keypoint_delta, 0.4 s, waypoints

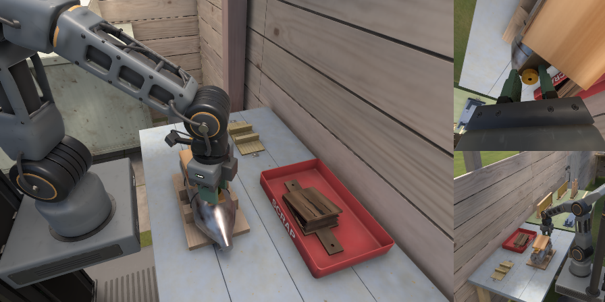R -32 403 352, 0 100 0, 39 0 92, 33. Camera 564, -1 64 77, 100 1 0

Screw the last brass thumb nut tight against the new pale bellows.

R500500501547500500453500496
